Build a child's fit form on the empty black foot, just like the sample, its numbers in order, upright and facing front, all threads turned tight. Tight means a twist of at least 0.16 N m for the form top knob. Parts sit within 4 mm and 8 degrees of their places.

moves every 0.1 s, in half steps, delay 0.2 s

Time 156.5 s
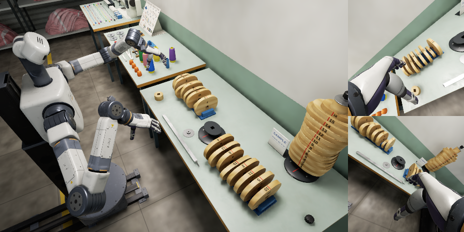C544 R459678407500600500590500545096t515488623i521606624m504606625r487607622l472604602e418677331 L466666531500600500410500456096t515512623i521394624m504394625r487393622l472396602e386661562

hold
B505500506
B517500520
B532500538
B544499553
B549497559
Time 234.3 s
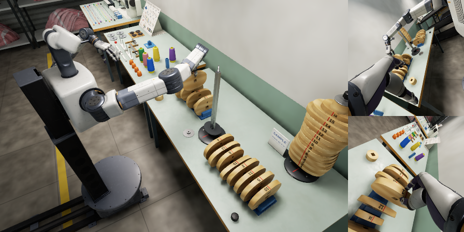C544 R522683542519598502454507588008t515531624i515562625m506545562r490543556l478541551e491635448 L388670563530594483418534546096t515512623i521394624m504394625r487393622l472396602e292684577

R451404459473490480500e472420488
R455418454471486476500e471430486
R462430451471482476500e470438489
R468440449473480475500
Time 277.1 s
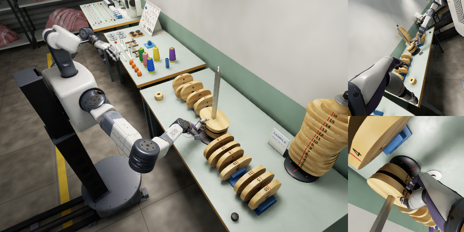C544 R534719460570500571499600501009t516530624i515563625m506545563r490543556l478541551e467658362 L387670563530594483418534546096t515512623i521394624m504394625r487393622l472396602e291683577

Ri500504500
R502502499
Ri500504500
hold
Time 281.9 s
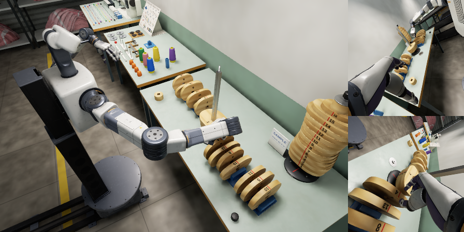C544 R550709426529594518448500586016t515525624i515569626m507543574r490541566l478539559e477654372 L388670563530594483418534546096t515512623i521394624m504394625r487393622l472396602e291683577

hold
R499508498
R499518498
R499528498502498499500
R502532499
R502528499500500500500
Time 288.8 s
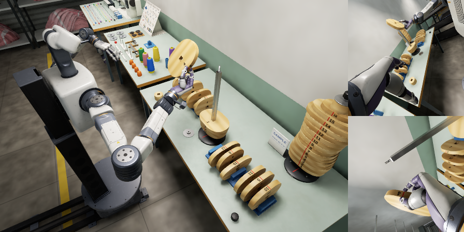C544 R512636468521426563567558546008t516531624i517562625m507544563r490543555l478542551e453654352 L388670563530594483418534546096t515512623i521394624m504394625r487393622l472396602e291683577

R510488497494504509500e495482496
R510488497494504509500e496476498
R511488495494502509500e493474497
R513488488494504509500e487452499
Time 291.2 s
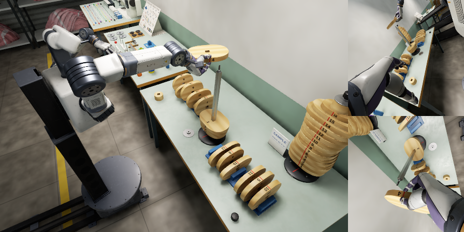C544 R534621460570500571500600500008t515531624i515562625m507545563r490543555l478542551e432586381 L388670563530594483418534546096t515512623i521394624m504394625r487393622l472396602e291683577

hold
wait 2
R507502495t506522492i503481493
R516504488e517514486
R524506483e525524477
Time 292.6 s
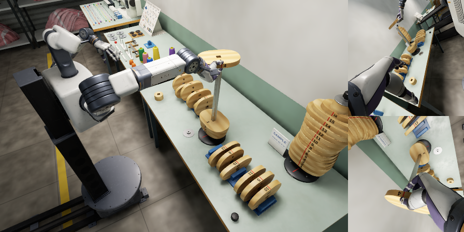C544 R547625450570500571500600500008t515531624i515562625m507545563r490543555l478542551e443597374 L388670563530594483418534546096t515512623i521394624m504394625r487393622l472396602e291683577

R500516497
R497522500500500500500
R500524500
R500526500
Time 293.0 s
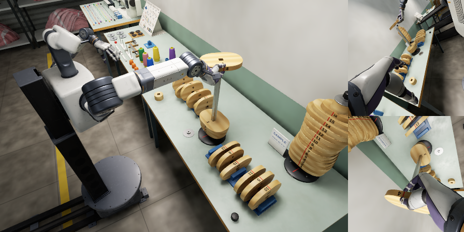C544 R548628449571500571500600500008t515531624i515562625m507545563r490543555l478542551e444598373 L388670563530594483418534546096t515512623i521394624m504394625r487393622l472396602e291683577

R500528500
R500524500
R500518500
R498510501
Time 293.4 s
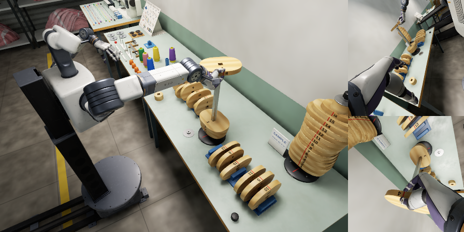C544 R548634449571500571500600500008t515531624i515562625m507545563r490543555l478542551e445599372 L388670563530594483418534546096t515512623i521394624m504394625r487393622l472396602e291683577

hold
hold
hold
hold
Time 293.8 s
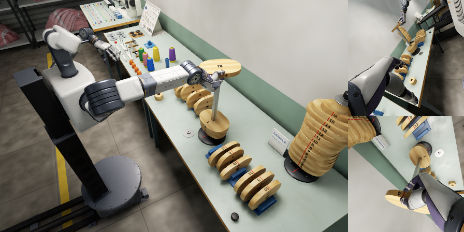C544 R548635449571500571500600500008t515531624i515562625m507545563r490543555l478542551e446599372 L388670563530594483418534546096t515512623i521394624m504394625r487393622l472396602e291683577

R492498499
R484498499t507522492
R478498501
R478498503
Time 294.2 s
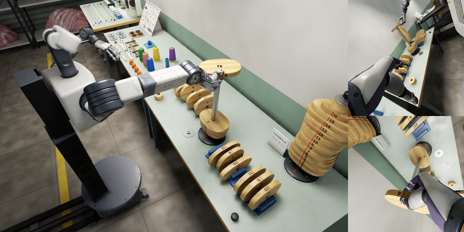C544 R547635449571500571500600500008t516531624i515562625m507545563r490543555l478542551e444599372 L388670563530594483418534546096t515512623i521394624m504394625r487393622l472396602e291683577

R479498505
R479498505
R480500507
R479500508
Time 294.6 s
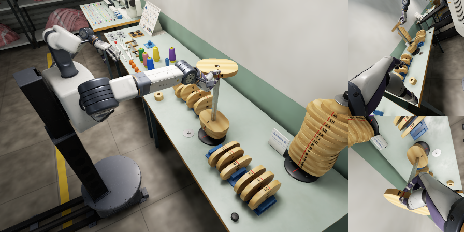C544 R542635450571500571500600500008t518531624i515562625m507545563r490543555l478542551e441597372 L388670563530594483418534546096t515512623i521394624m504394625r487393622l472396602e291683577

R480498510t502522492
R481498511
R483498514
R483500514
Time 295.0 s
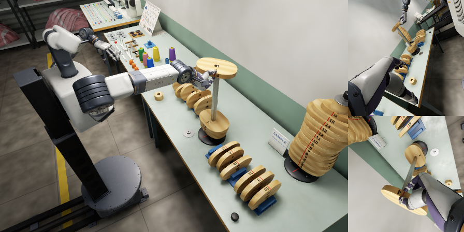C544 R538635452571500571500600500008t519531624i515562625m507545563r490543555l478542551e438595373 L388670563530594483418534546096t515512623i521394624m504394625r487393622l472396602e291683577

R484500516
R486500518500498500500
R487500519
R488500518t500522492
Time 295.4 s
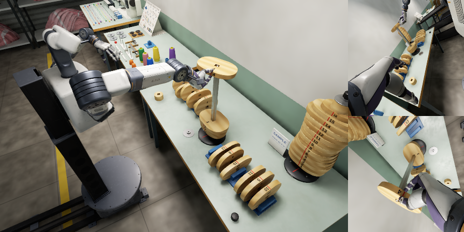C544 R535635455571500571500600500008t519531624i515562625m507545563r490543555l478542551e436592375 L388670563530594483418534546096t515512623i521394624m504394625r487393622l472396602e291683577

R491500519
R493500517
R497500507
R502500496t499521492
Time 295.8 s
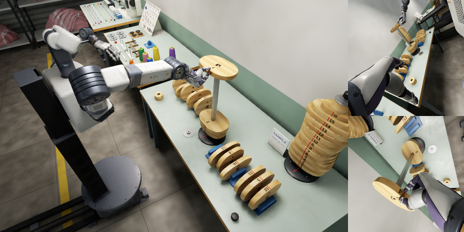C544 R532635459571500571500600500008t519531624i515562625m507545563r490543555l478542551e436590377 L387670563530594483418534546096t515512623i521394624m504394625r487393622l472396602e291683577

R504500492
R504500492
hold
hold
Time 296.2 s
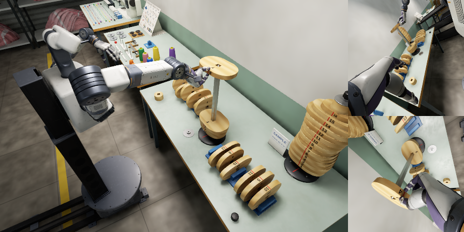C544 R533635458570500571500600500008t518531624i515562625m507545563r490543555l478542551e436591376 L388670563530594483418534546096t515512623i521394624m504394625r487393622l472396602e291683577

R500500500t500521492i504479492
hold
hold
R500500497
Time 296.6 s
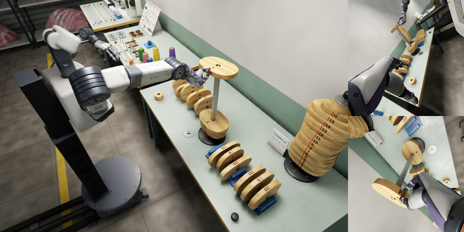C544 R533635458570500571500600500008t517531624i516562625m507545563r490543555l478542551e436591376 L388670563530594483418534546096t515512623i521394624m504394625r487393622l472396602e291683577

R500500493
R500498490
R502500489
R501502492
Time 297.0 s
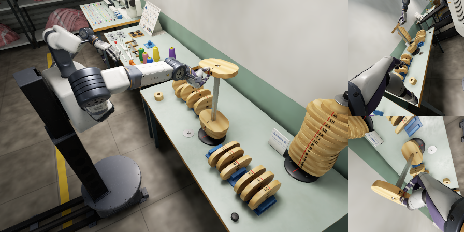C544 R533635457570500571500600500008t516531624i517562625m507545563r490543555l478542551e436592375 L388670563530594483418534546096t515512623i521394624m504394625r487393622l472396602e291683577

R500506497
R498508501
R498508501
hold
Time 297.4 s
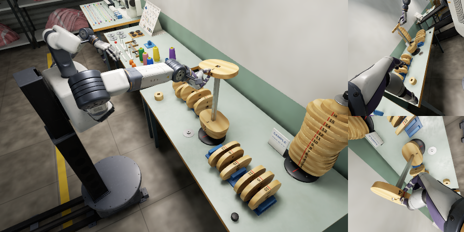C544 R533636456570500571500600500008t516531624i517562625m507545563r490543555l478542551e436593374 L387670563530594483418534546096t515512623i521394624m504394625r487393622l472396602e291683577

hold
hold
hold
hold
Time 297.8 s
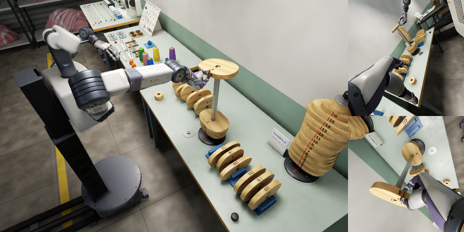C544 R533637456570500571500600500008t516531624i517562626m507545563r490543555l478542551e436593374 L387670563530594483418534546096t515512623i521394624m504394625r487393622l472396602e291683577

R500502500t501511497i500489497
Rt500500501i500499500
Rt500498500i500502500
Rt500496500i501504500
Rt500491499i500510499m500499503r500499502l500499501
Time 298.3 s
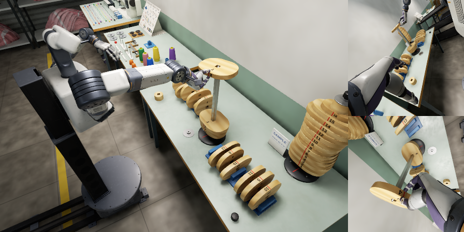C544 R533637456570500571500600500010t515529625i516563626m507545563r490543555l478542551e436593374 L387670563530594483418534546096t515512623i521394624m504394625r487393622l472396602e291683577

Rt500490500m500499506r500498506l501498505
Rt500492500i499506500m500500506r500499504l501499504
Rt500498500i499502500m499500506r500499503l501498504
R502500499500496500500t500501500m499499505r500499505l501499504
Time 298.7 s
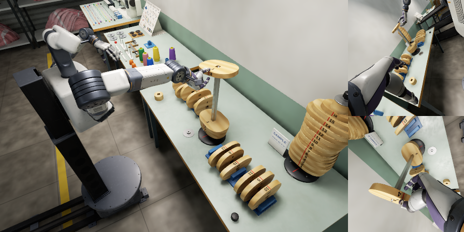C544 R533637456570500571500600500024t515520624i516573625m507544567r490541559l478540554e436593374 L387670563530594483418534546096t515512623i521394624m504394625r487393622l472396602e291683577

R503500498500490500500t500502500m500499504
R505500497500480500500r500501503l500500503
R508500497500472500500m500500501r500500502
R508498497500464500500i500498500
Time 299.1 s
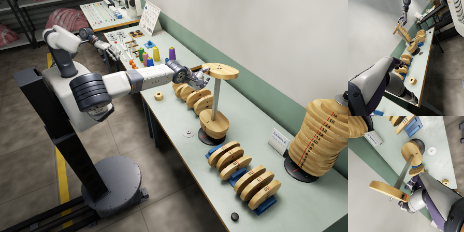C544 R533637456566500575500600500025t515520624i515575625m506543574r490540565l479539558e439599369 L387670563530594483418534546096t515512623i521394624m504394625r487393622l472396602e291683577

R506498498500462500500i500497500
R507500500500462500500e548572478
R507500500500464500500
R507498500500464500500i500497500
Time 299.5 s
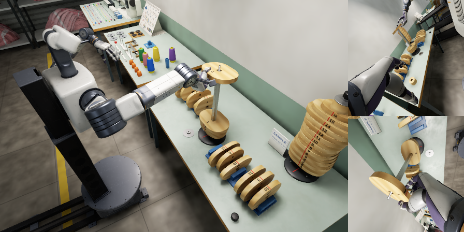C544 R534637455544500590500600500024t515520624i515575625m506543574r490540566l478539560e450616361 L388670563530594483418534546096t515512623i521394624m504394625r487393622l472396602e291683577

R508498501500462500500e559570507
R507500500500468500500i500496500e551564510
R506502498500478500500e537544510
R503498500502486499500
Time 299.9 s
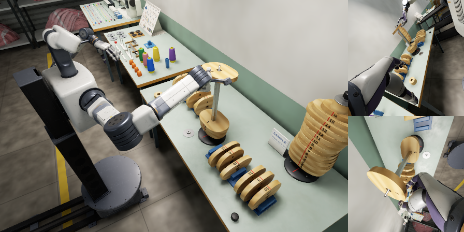C544 R534637456518501598500600500024t515520624i515575626m506543574r490540566l478539560e461630362 L387670563530594483418534546096t515512623i521394624m504394625r487393622l472396602e291683577

Ri500496499
R498498501
hold
hold
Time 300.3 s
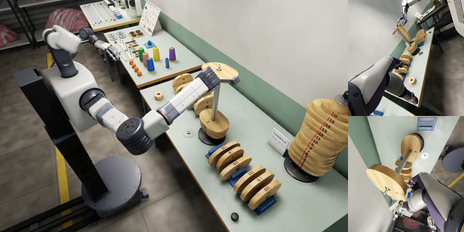C544 R535637456510500600500600500024t515520624i515574626m506543574r490540566l478539560e463633363 L388670563530594483418534546096t515512623i521394624m504394625r487393622l472396602e291683577

hold
R502500503498506501500
R503500508498510501500
R504500509498514501500
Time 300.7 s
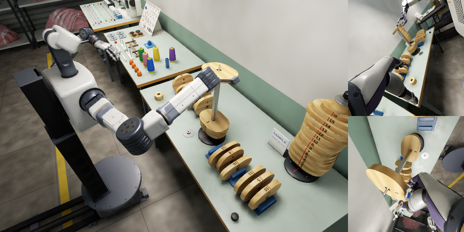C544 R535637456511500599500600500024t515520624i515573625m506543574r490540566l478539560e463632363 L388670563530594483418534546096t515512623i521394624m504394625r487393622l472396602e291683577

R504500509498516501500
R501504509498518501500
R499508508498520501500
R496514508498524504500i500497500
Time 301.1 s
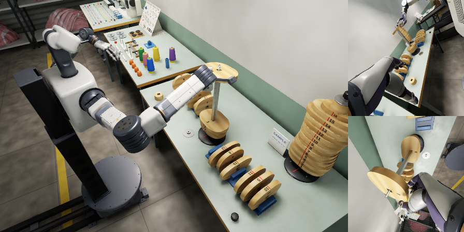C544 R536638458523502597499600498023t515520624i515572625m506543574r490540566l478539560e461628363 L388670563530594483418534546096t515512623i521394624m504394625r487393622l472396602e291683577

R495516506498526504500i500498500
R493514505500522503500i500499500
R495510503498514501500
R498506501498508501500i500500501
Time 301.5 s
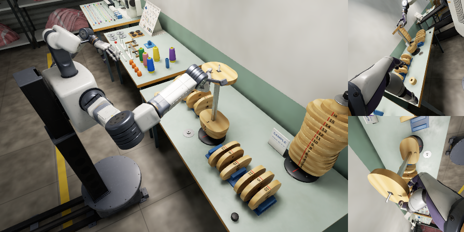C544 R536641459539503592496600498023t515520624i515571625m506543574r490540566l478539560e456622362 L387670563530594483418534546096t515512623i521394624m504394625r487393622l472396602e291683577

hold
hold
Ri500499499
Rt500505500i500496499
Ri500497499
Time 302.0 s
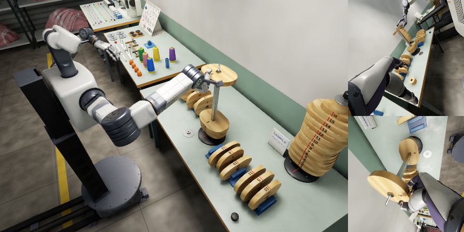C544 R536642459542504590495600497023t515520624i515573626m506543574r490540566l478539560e455620362 L388670563530594483418534546096t515512623i521394624m504394625r487393622l472396602e291683577

Rt500504500i500499500
Rt500504500
hold
Rt500503500
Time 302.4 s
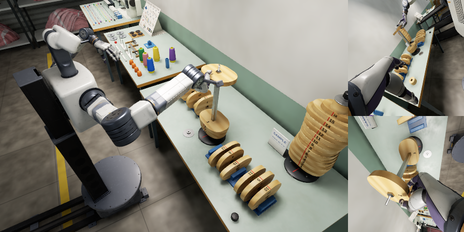C544 R536642459542504590495600497018t515525624i515573626m506543574r490540566l478539560e455620362 L388670563530594483418534546096t515512623i521394624m504394625r487393622l472396602e291683577

Rt500503500
Rt500503500
Rt500503500
Rt499503500
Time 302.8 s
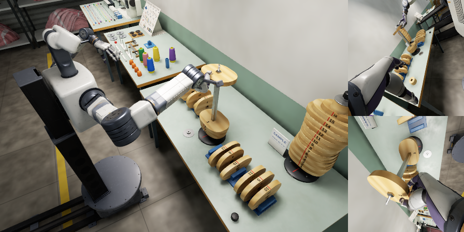C544 R536642459542504590495600497014t516529624i515573626m506543574r490540566l478539560e455620362 L388670563530594483418534546096t515512623i521394624m504394625r487393622l472396602e291683577

Rt499503500
Rt500503500
Rt500503500
Rt500503500
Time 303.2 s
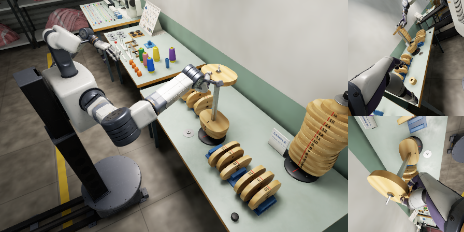C544 R536642459542504590495600497010t515533624i515573626m506543574r490540566l478539560e455620362 L388670563530594483418534546096t515512623i521394624m504394625r487393622l472396602e291683577

Rt500503500
Rt500503500
Rt500503500
Rt500503500
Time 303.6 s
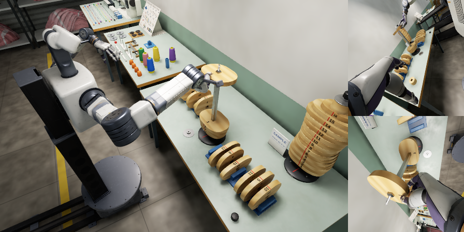C544 R536642459542504590495600497007t515537624i515573626m506543574r490540566l478539560e455620362 L388670563530594483418534546096t515512623i521394624m504394625r487393622l472396602e291683577

Rt500503500
Rt500503499i500494499
Rt501510496i502485497m500500498r500501498l501501498
Rt502517492i503478494m500500497r500500497
Rt502518492i503477493m500500497r500500497l501500497
Rt502518492m500500497r500500497l501500497
Rm500500497r500500497
Rm500500497r500500497l500500498
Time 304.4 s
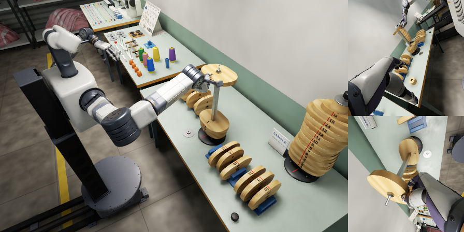C544 R536642459542504590495600497003t515540623i515571625m506544571r490540563l479539557e455620362 L388670563530594483418534546096t515512623i521394624m504394625r487393622l472396602e291683577

Rm500500497r500500497l500500498
hold
Rm500500497r500501497l500501498
hold
